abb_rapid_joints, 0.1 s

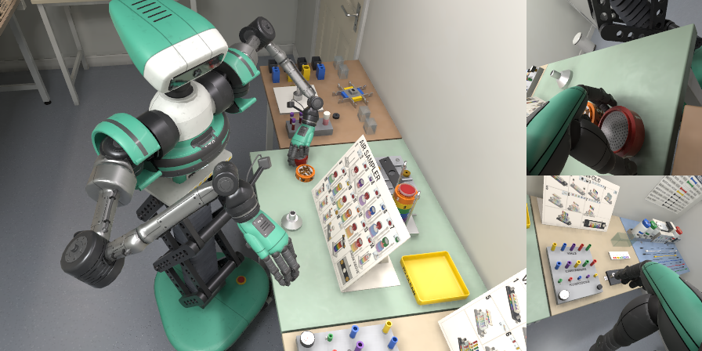R joints 82 57 -52 114 -112 97 -132, 475 -214 408, 0 0 -100, 100 0 0, 96, tips 15 -12 123, 21 106 124, 4 106 125, -13 107 122, -28 104 102. L joints 84 117 -128 106 128 -55 -130, 146 446 19, 13 -1 -99, -3 100 -1, 85, tips 15 3 124, 24 -97 125, 7 -96 125, -10 -41 66, -22 -39 60. Torso joints 374. Base. Camera 751 -634 1188, -40 56 -72, 80 60 2
T_ROB_R: MoveAbsJ [82.0,56.8,-51.8,114.3,-112.4,97.0,-132.0], vmax, fine, tool0;
T_ROB_R: g_MoveTo 96.0;
T_ROB_R: Set_thumb [14.9,-12.0,123.1];
T_ROB_R: Set_index [21.1,105.6,124.2];
T_ROB_R: Set_middle [3.9,106.3,125.3];
T_ROB_R: Set_ring [-12.5,106.7,121.6];
T_ROB_R: Set_little [-28.1,104.4,102.2];
T_ROB_L: MoveAbsJ [84.1,116.8,-128.1,105.9,127.7,-55.2,-130.3], vmax, fine, tool0;
T_ROB_L: g_MoveTo 85.0;
T_ROB_L: Set_thumb [15.4,3.4,124.5];
T_ROB_L: Set_index [23.9,-96.9,125.3];
T_ROB_L: Set_middle [6.6,-96.4,125.4];
T_ROB_L: Set_ring [-10.0,-40.6,66.4];
T_ROB_L: Set_little [-21.5,-38.8,59.7];
Set_torso [373.6];
Set_base [0.0,0.0,0.0];

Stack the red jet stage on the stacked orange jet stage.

T_ROB_L: MoveAbsJ [84.1,116.9,-128.2,106.0,127.7,-55.1,-130.3], vmax, fine, tool0;
T_ROB_L: g_MoveTo 78.2;
T_ROB_L: Set_thumb [15.4,-1.6,124.5];
T_ROB_L: Set_index [23.9,-91.9,125.3];
T_ROB_L: Set_middle [6.6,-91.4,125.4];
T_ROB_L: Set_ring [-10.0,-40.7,66.5];
T_ROB_L: Set_little [-21.7,-38.8,59.4];
Set_base [-0.1,0.0,0.0];
